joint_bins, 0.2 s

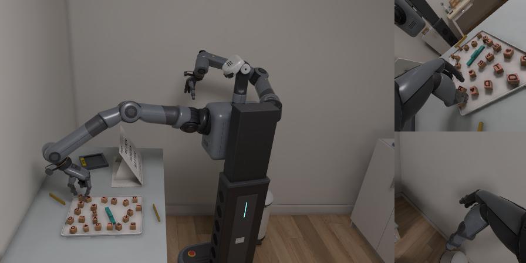R joints 103 38 -63 93 -107 95 -106, 498 85 331, 0 0 -100, 100 0 0, 96, tips 17 -13 122, 29 106 123, 6 107 125, -18 107 121. L joints 36 107 -148 48 7 96 -24, 9 719 72, 0 0 -100, 15 99 0, 16, tips 17 -23 124, 26 -69 125, 6 -44 75, -13 -40 67. Torso joints 627. Base. Camera -1256 693 959, 85 -32 -42, -32 -94 8

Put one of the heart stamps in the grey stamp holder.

128 128 128 128 128 128 128 255 128 128 128 128 128 128 128 128 128 128 128 128 116 120 128 126 139 126 122 43 128 128 128 128 128 128 128 128 128 128 128 128 128 128 128 128
